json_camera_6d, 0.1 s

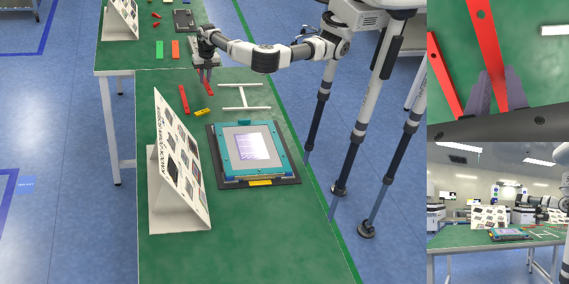R -37 -272 1904, -5 76 65, 96 -14 24, 19. Base. Camera 1905, 5 -76 -65
{"arm": {"position": [-0.037, -0.272, 1.904], "rotation": [-0.278, -0.637, 0.719, 0.959, -0.143, 0.244], "gripper": 0.019}, "base": [0.000, 0.000, 0.000]}

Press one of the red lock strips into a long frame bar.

{"arm": {"position": [-0.029, -0.273, 1.854], "rotation": [-0.261, -0.639, 0.723, 0.964, -0.131, 0.231], "gripper": 0.008}, "base": [0.000, 0.000, 0.000]}
